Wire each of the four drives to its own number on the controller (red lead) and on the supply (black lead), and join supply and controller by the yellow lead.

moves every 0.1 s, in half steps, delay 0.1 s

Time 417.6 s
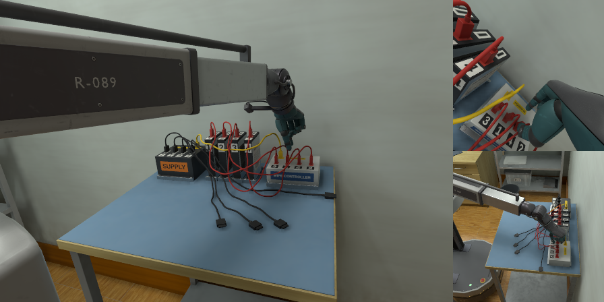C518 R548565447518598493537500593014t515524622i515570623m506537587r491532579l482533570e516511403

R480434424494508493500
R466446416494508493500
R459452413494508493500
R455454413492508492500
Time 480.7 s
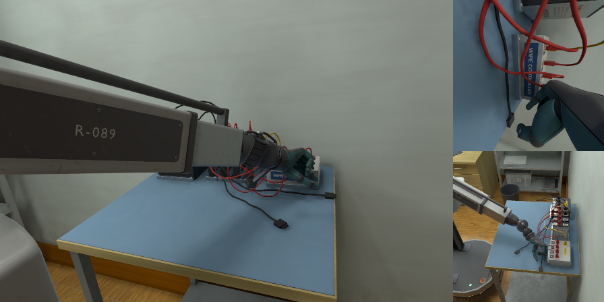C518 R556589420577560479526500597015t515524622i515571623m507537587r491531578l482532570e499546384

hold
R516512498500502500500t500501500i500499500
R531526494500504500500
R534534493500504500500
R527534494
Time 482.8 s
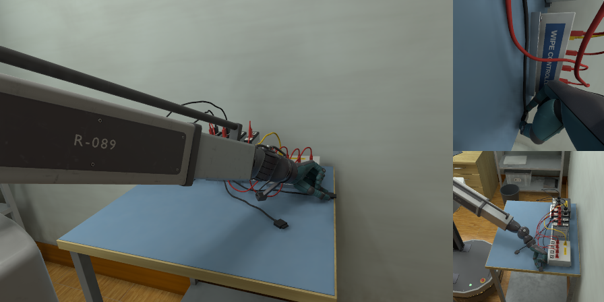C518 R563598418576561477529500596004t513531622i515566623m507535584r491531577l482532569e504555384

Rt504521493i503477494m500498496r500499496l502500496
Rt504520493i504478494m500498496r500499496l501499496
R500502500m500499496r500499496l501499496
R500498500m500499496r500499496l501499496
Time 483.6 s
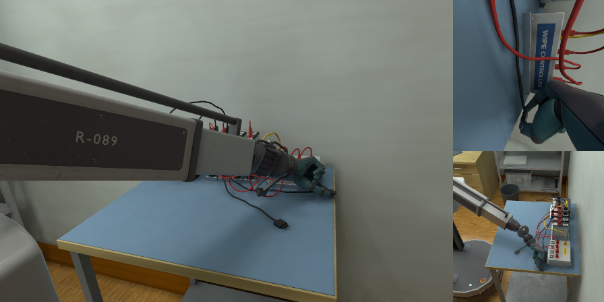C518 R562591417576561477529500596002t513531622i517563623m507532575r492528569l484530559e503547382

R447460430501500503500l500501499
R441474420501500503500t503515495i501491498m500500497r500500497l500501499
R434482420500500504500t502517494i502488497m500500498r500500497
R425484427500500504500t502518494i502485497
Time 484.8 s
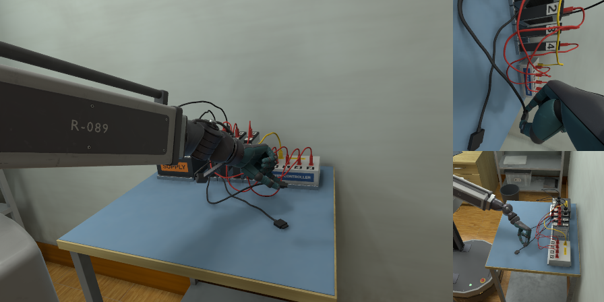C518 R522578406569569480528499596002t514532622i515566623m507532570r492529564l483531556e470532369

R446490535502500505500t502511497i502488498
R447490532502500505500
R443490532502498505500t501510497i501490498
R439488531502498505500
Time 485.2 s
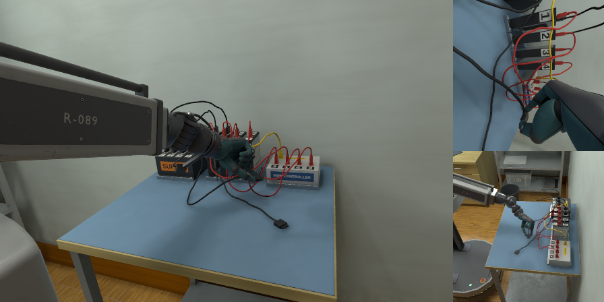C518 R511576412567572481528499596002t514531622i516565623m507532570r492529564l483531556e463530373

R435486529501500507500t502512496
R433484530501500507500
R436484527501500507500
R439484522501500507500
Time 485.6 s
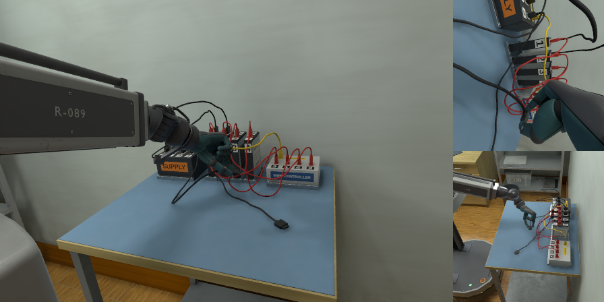C518 R496573419564575482528499596002t513530622i515564623m507532570r492529564l483531556e452526377

R439484520503500508500
R439482520
R434472522502498510500
R429456524504498515500
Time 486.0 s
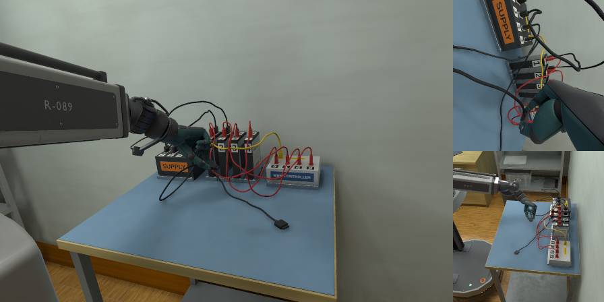C518 R482569424561578484528499596002t513530622i515564623m507532570r492529564l483531556e443522380

R446444525507500518500t502513496
R476436520507500520500t503517495i502487497
R504430515506500522500t503519494i502485497
R524428510508498521500t504520493i503483496
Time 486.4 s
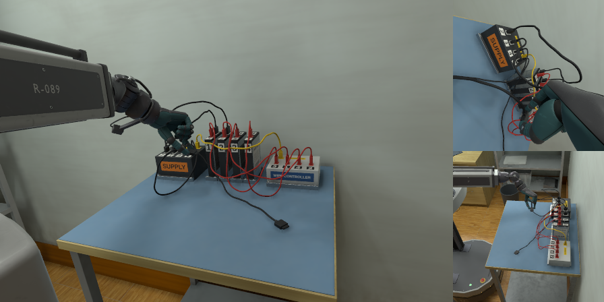C518 R469558429550586487527498596002t514531622i515565623m507532570r492529564l483531556e437511382

R530430506508498521500t503513496i502489498
R530434502508500521500t503516495i502487497
R533442505507500520500t503518494i502485497
R535452515507500520500t503520493i502482496
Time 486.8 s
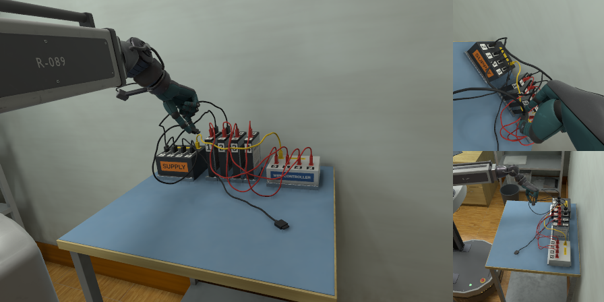C518 R474542430536593493527497596002t514531622i516565623m507532570r492529564l483531556e447496381

R544464540507500518500t503517494i502484496
R555476569507500518500t502515495i501487497
R563484588506500518500t502513496i500491498
R565490591506500518500i501490498
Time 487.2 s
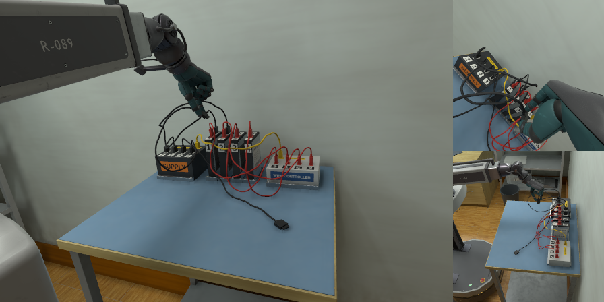C518 R483534439521598498527496596002t514531622i516565623m507532570r492529564l483531556e460488389

R565494591508500517500t503516494i502487497
R565494591508500517500t503518493i502485496
R563502586509500519500t503520493i502482496
R561514581509500524500t504521492i503479494
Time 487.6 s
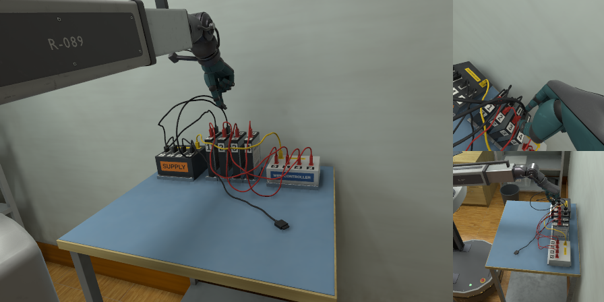C518 R498532462506600503528496596001t514532622i515566623m507532570r492529564l483531556e483486412

R549532562511500526500t504522491i504477493
R533548540512500529500
R519560521512502529500i503478494
R515568511512502529500
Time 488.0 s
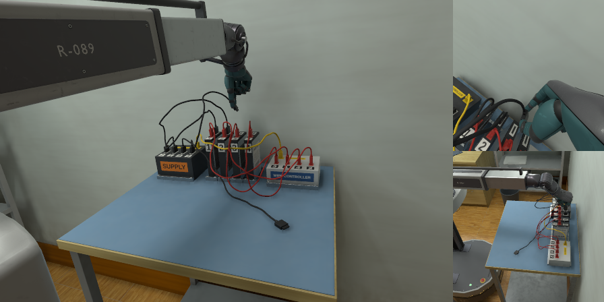C518 R506539474485598510529494596001t514532622i516565623m507532570r492529564l483531556e498495419

R512562503509500524500t503519493i502481495
R510550498505500513500t503521492i503478494
R506532496502500505500t504522491i504477493
R502514496501500503500t503516494i503484496
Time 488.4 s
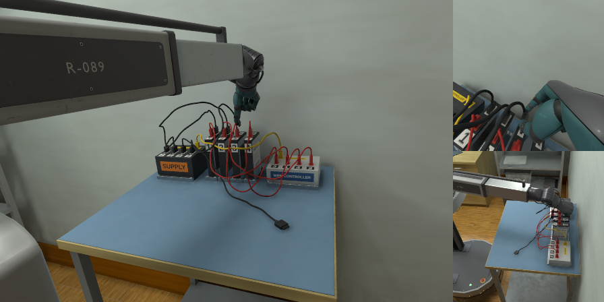C518 R508551475472595515530493595001t514532622i515566623m507532570r492529564l483531556e504505418

Rt502511497i501490498
Ri501489498
hold
hold
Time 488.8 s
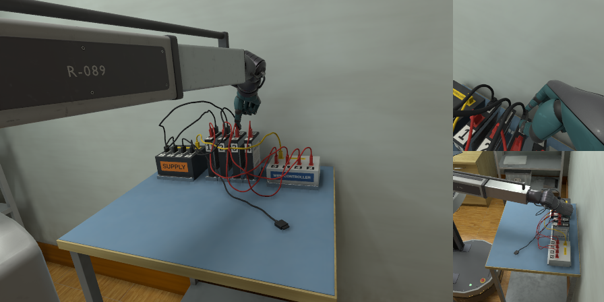C518 R508553474471594516530493595002t514532622i515566623m507532570r492529564l483531556e505507417

R502500501
hold
hold
hold
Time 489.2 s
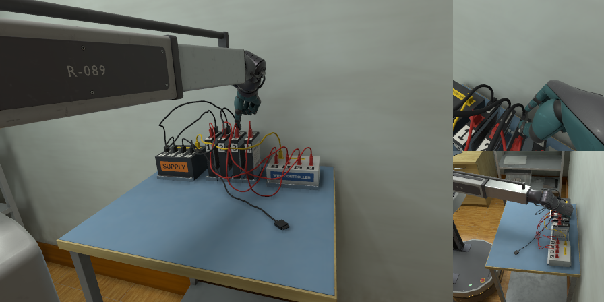C518 R508553474471594516530493595002t514531623i516565623m507532570r492529564l483531556e505507417

hold
R504502502495500502500
R508506501487502505500
R511506500484502506500
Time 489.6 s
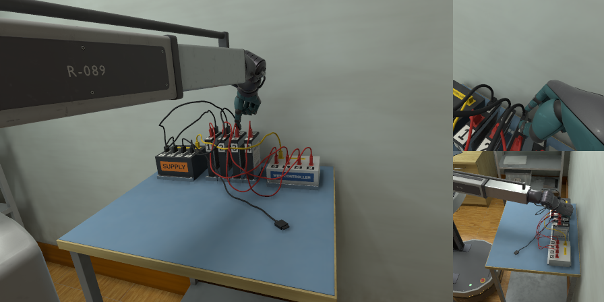C518 R508553474470594513530496595002t514531623i516565623m507532570r492529564l483531556e506507419

R509506499485502504500t503513495i501491498
R504506500490502502500
R499506502
R494506504
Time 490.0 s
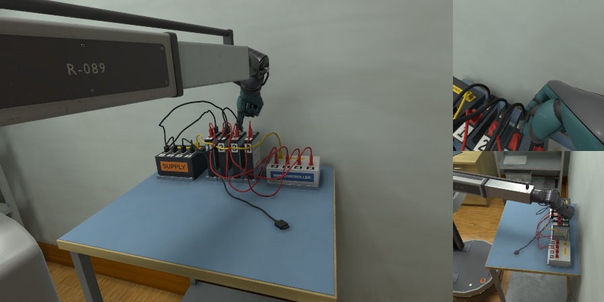C518 R509554474467594506532506595002t514531622i516565623m507532570r492529564l483531556e507506422

R491506507
R489508506
R492508503
R503504499503500499500
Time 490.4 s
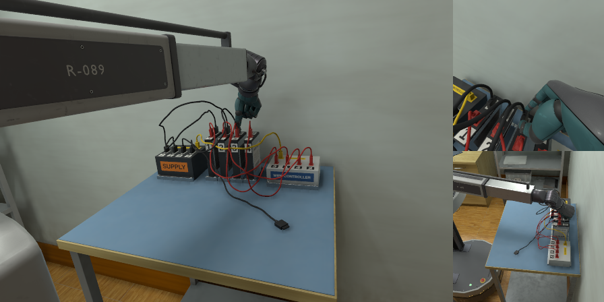C518 R508556475467594505532506595002t514531622i516565623m507532570r492529564l483531556e506507423

R513500495506500496500t502514496i501489498
R517500492505500489500t502516495i502487497
R515502491503500484500t502518494i502485497
R506502496499500482500t502520493i502482496
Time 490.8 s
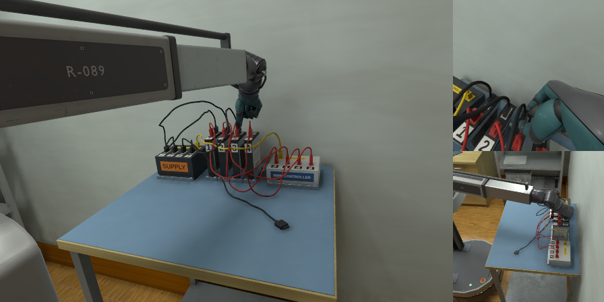C518 R509556474471595508532502595002t515531622i516565623m507532570r492529564l483531556e505507421

R500502500494500484500t502521492i502479495
R500502500496500489500t502523491i503478494
Rt503524491
hold
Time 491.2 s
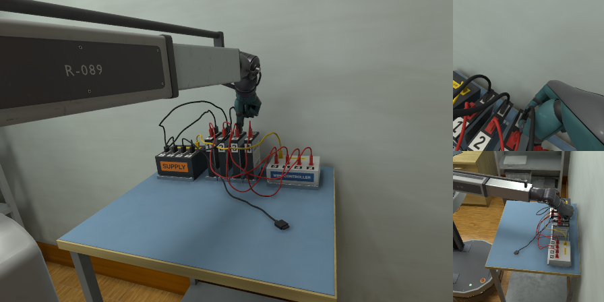C518 R510556474481598506532500595001t515532622i515565623m507532570r492529564l483531556e502506421

hold
hold
hold
R503506499t503529487i505472491l501500501
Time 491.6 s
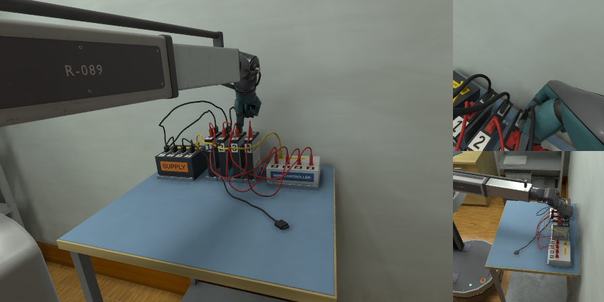C518 R510556474482598507532499595001t515532622i516565623m507532570r492529564l483531556e502506421

R503510499501500498500t506543475i508458480m500501502r499500500l501500502
R503514499t508549466i511450471m500501501
R501518498500498500500t508550465i511450470r500500499l501500501
R502522501500498500500m500500499r500500498
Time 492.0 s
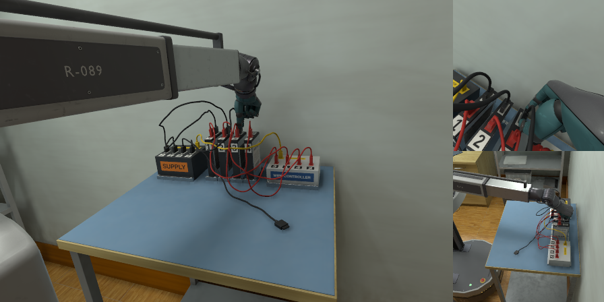C518 R510557473482598507532498595000t516534622i515566623m507533571r492529565l483531557e501507421

R501526503t508546467i512447469
R501528503500500500500
R502524505
R500518504
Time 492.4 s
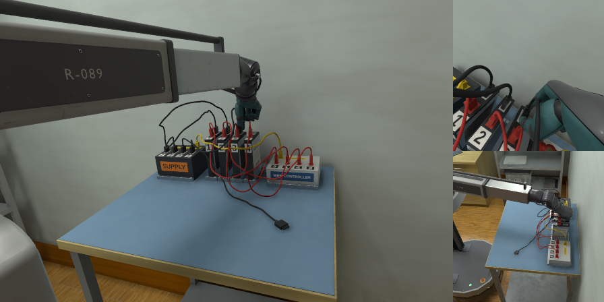C518 R510559473482598508531498595000t517537620i515569623m507533571r492529564l483531557e502510420

hold
hold
R499516506500500500500
R499514506497500501500
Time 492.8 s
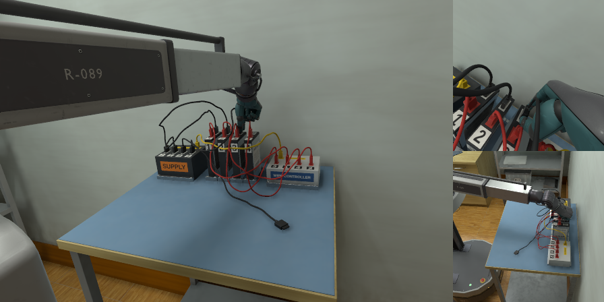C518 R510559473482598507531499595000t517537620i515569623m507533571r492529564l483531557e502510420

hold
R499514506497500501500
hold
hold
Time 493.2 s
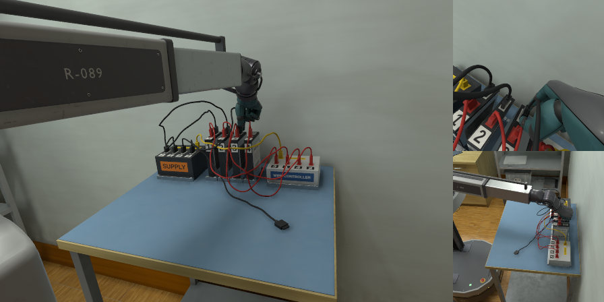C518 R510559473481598505531501595000t517537620i515569623m507533571r492529564l483531557e503509421

hold
R498514506496500500500
R498514504493500501500
R498514504492500503500
R499516502492500503500
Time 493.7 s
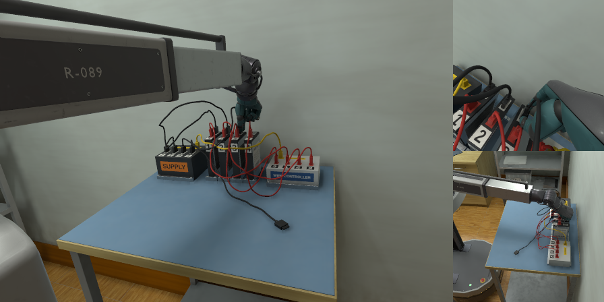C518 R510559473480598502531504595000t517537620i515569623m507533571r492529564l483531557e503508423

R497518501493500501500
R497520501495500502500
R497520501
R497520501
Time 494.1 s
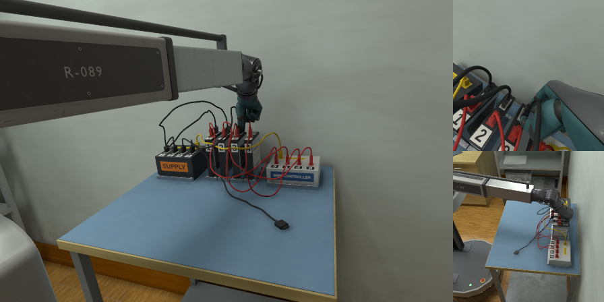C518 R510560472479598500531507595000t517538620i515570623m507533570r492529564l483531557e503508424

hold
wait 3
R498516504
R498512504
R498506504
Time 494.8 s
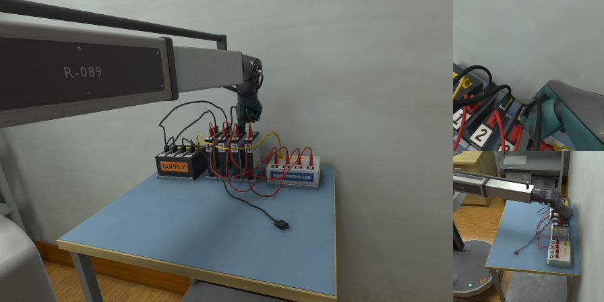C518 R510560472479598500531507595000t517538620i515570623m507533570r492529564l483531557e504508424

R500502504
R500500504
R500498504
hold
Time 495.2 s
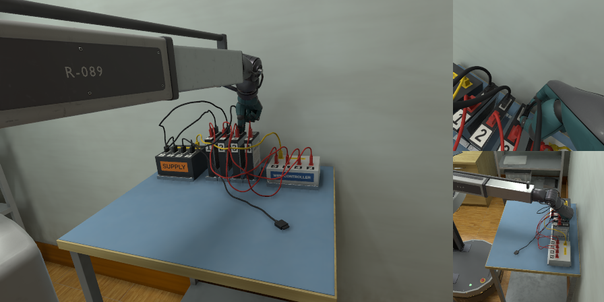C518 R510559472479598499531508595000t517538620i515570623m507533570r492529564l483531557e503508424

R502498505
hold
hold
Rt506539473i511449475m500500501r499500500l500500501
R503498508t502522489i506465489m500501504r499500503l500500502
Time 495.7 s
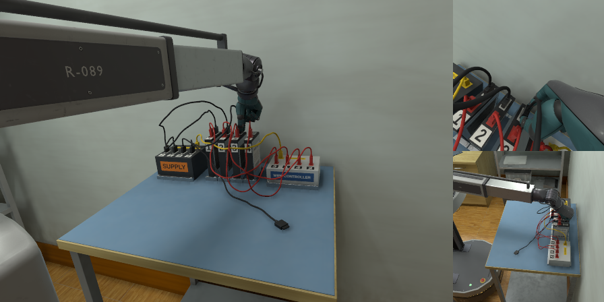C518 R510559472479598498531508595000t517538620i515570623m507533571r492529564l483531557e504508424

R502496510t499499500i501489499m500500511r499501509l500500508
R502494510t498491501i500499500m500501509l500501512
R500488504502500494500t499492500i500501500
R497480501504500486500t499494500i500502500m500501503r500501503
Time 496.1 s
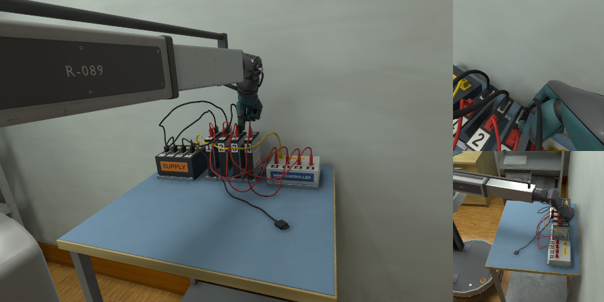C518 R511558474480598499531507595007t515528622i515567623m507533580r491530574l482531567e503506425

R494482499501502478500m499501503r500501503
R493486501497504472500t500500501m499503506l500501502
R490488502494504469500t500502500m500501503r500501502l500501502
R491488501494502469500m500501503l500501502
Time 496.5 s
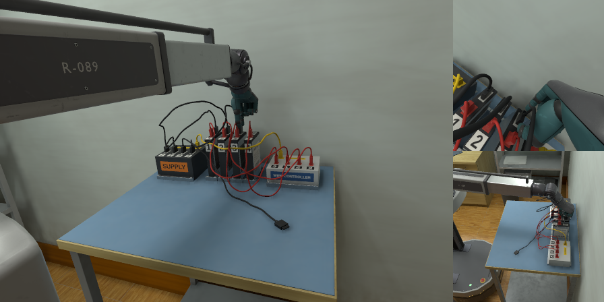C518 R510554474500600498534502594011t515526622i515568623m506536585r491531578l482532569e493503425

R493488501495502472500m500501502
R495490502496502479500
hold
R500500500500500496500
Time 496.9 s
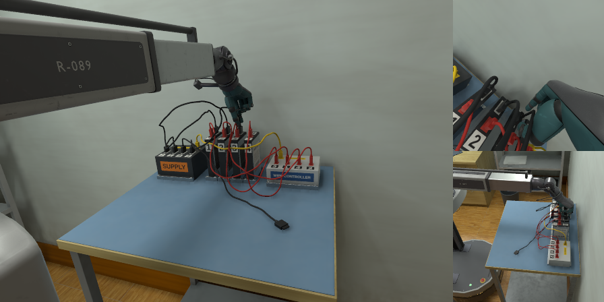C518 R509552474515599495535500594010t515527622i515568623m506536587r491532579l482532570e486502426

hold
hold
hold
R506506501498502514500t500498500i500501500
R508510501496502529500
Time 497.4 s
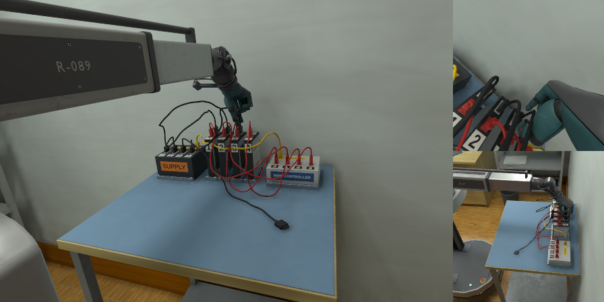C518 R509552474516599495535499594010t515527622i515568623m506536587r491532579l482532570e485502426

R509514504495502533500t500499500i500501500
R509516504495502533500
R508516501497502527500
R504512500499500517500
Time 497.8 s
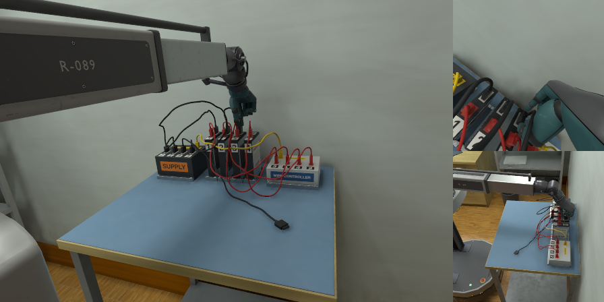C518 R510556475491599491535512593012t515525622i515569623m506537587r491532579l482532570e498503429

R502506501
R502502501499500502500
hold
hold
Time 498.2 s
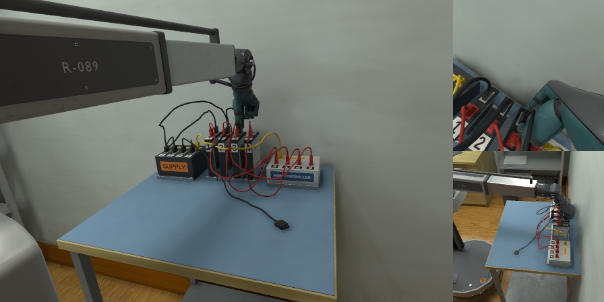C518 R510557475486599491534514593012t515525622i515569623m506537587r491532579l482532570e499504430

hold
Rt500503500i500496500
Rt500506500i500493499
hold
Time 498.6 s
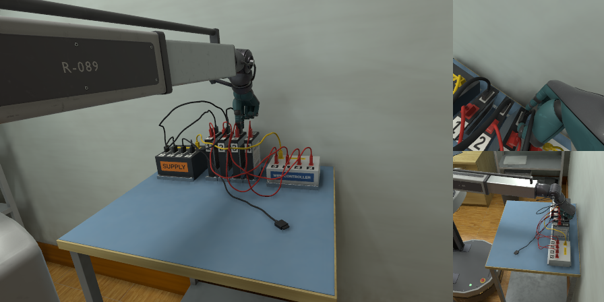C518 R510557475486599491534514593011t515526622i515568623m506537587r491532579l482532570e499504430

Rt500505500i500501500
Rt501509497i501492499m500499499r500499499l501500500
Rt503523491i504477494m500498496r500499496l501499497
Rt505534482i507463485
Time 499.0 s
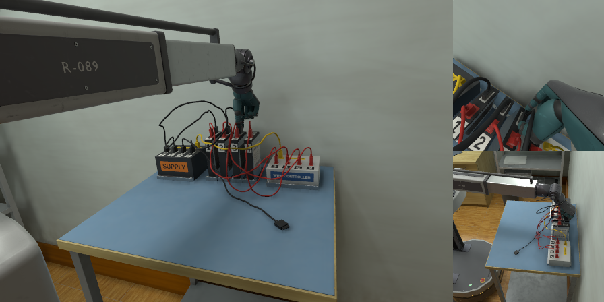C518 R510557475486599491534514593006t515530622i515566623m506536587r491531579l482532570e499504430

Rt505537480i507461482m500498496r500499496l502499496
Rm500498496r500499496l502500496
Rt505537480i507461482m500498496r500499496l502500496
Rt505538480m501499496r500499496l501499496
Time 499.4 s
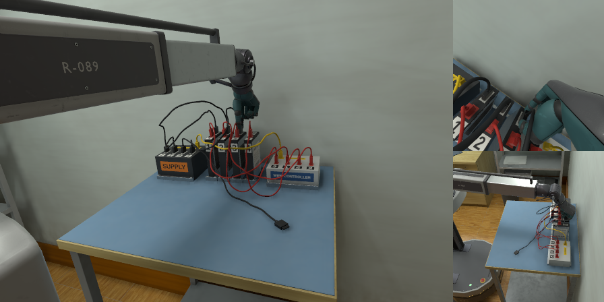C518 R510557475486599491535514593002t515531622i516563622m506533581r492530574l483531565e499504430

R501502498504500500500m501499496r500499496l500499496
R500504496508500497500m500499496r500499496l500499496
R500508496511500496500i507460481m500499496r500499496
R500510496510500498500m500499496r500499496l501500498
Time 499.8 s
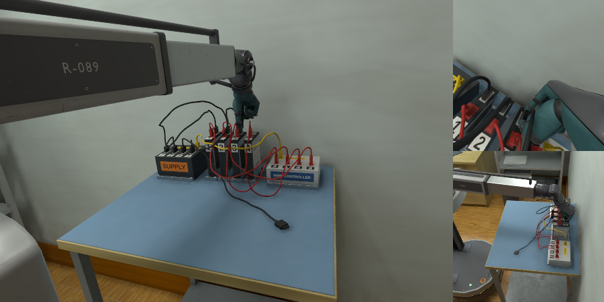C518 R510557474487599495535509593001t515531622i516564622m507532576r492529569l483530560e498505427

R500514496508500497500m500500496r500500496
R500516496505500498500
Rm500500497r500500497l500501499
hold
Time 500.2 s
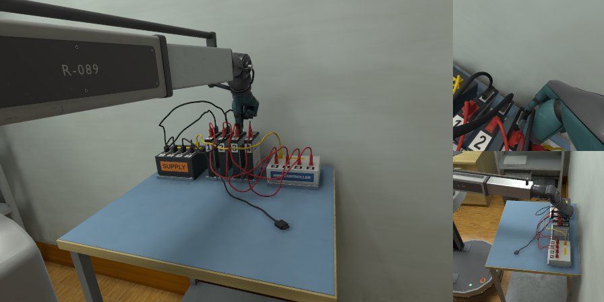C518 R510557474489599501535503594001t515532622i516564623m507532572r492528567l484530558e497506424

hold
R500508500t505537480i507461482m500501499r500500498
R500504500t503527488i504472490m500501503r500501502l500501504
R500500500t501508497i501492498m500501507r499501506l500500505
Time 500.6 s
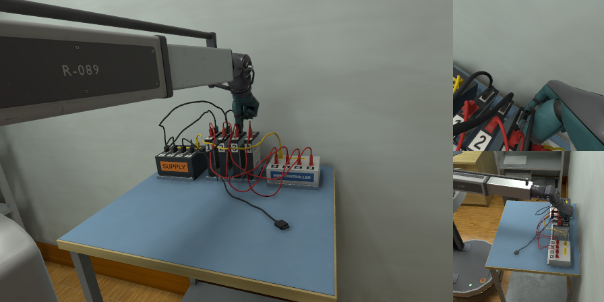C518 R510557474489599501535503594001t515532622i516564622m507532570r492528565l483531556e497506424

R502496501t500495500i499505500m499503513r499503512l500500509
R499490502501500494500t500494500i498505500m499504510r499502509l500500507
R497482501500500489500t500494500i498505500m500502506r500502506l499500504
R496484500497500481500t500495500i499503500m500501503l499502506
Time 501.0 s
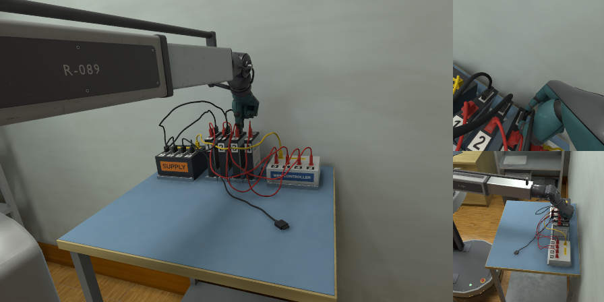C518 R510556474491600501535503594007t515529622i515567623m506535582r491531575l483531565e496505424

R497488501493498475500t500495500i500501500m500501502
R495490502490498472500m500501502r500500501l500501504
R495492502492500473500m500500502
R495494502494500478500t501500500
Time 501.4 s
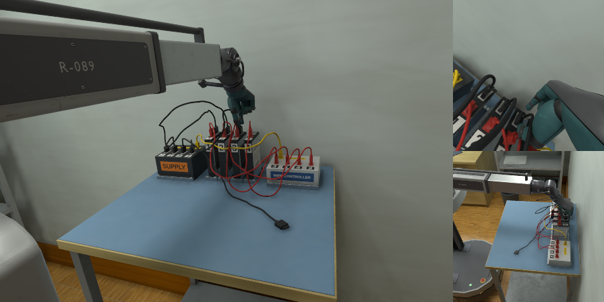C518 R509553474510599495535501594015t515523622i515570623m506536585r492531578l482532570e486502426

R497496501494500482500t501502500
R500498500496500489500
hold
Rt500501500
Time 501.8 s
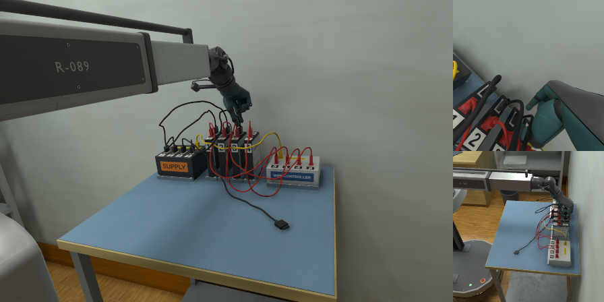C518 R509552474521597492535500594013t515525622i515570623m506536587r492531579l482532570e483502427

hold
hold
R518470494499502497500t500503500i500499500r500500499
R530442485t500508498i501494499m500499497r500499496l501500498
R524440460497504497500t500498500i500501500m500500501r500500499l500500501
